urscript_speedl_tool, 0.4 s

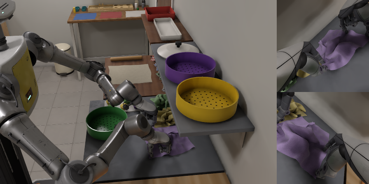R 77 901 895, 0 100 0, 97 0 24, 43, tips 12 10 134, 16 92 135, 7 47 80, -11 43 71. L 32 882 1069, 0 100 0, -100 0 9, 0, tips 18 -44 133, 18 -60 134, 7 -48 68, -12 -47 60. Base. Camera 919, -1 54 84, 100 3 0

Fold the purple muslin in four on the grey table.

speedl(in_tool([0.000, 0.001, 0.005, 0.00, 0.00, 0.00]), a=5) # right
rq_move(149) # right
set_thumb([0.000, 0.000, 0.000]) # right
set_index([0.000, 0.000, 0.000]) # right
set_middle([0.000, 0.000, 0.000]) # right
set_ring([0.000, 0.000, 0.000]) # right
speedl(in_tool([0.000, 0.000, 0.000, 0.00, 0.00, 0.00]), a=5) # left
rq_move(254) # left
set_thumb([0.000, 0.000, 0.000]) # left
set_index([0.000, 0.000, 0.000]) # left
set_middle([0.000, 0.000, 0.000]) # left
set_ring([0.000, 0.000, 0.000]) # left
set_base([0.000, 0.000, 0.000])
